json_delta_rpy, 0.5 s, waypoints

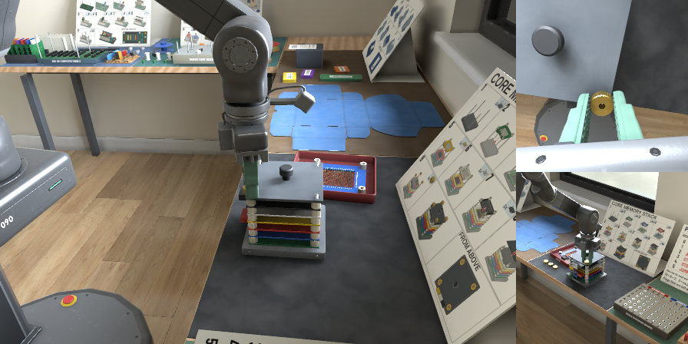R 606 30 880, 0 0 -100, 39 -92 -1, 23. Base. Camera 789 -516 1241, -26 83 -50, 96 27 -4

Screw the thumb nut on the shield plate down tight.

{"arm": {"position": {"x": 0.1, "y": -0.9, "z": -0.1}, "rotation": {"roll": -0.3, "pitch": -0.4, "yaw": 51.3}, "grip": 0.35}}
